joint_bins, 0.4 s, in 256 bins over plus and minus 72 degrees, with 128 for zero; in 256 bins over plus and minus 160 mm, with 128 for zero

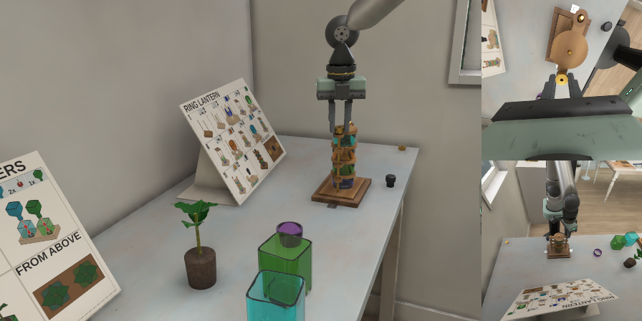R joints 11 14 21 116 -6 51 82, 464 57 198, 0 1 -100, -94 -35 0, 23. Torso joints 467. Base. Camera 211 1046 489, 45 -83 -34, -89 -46 -6

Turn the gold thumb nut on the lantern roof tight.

120 128 119 128 131 128 207 41 129 128 128 128
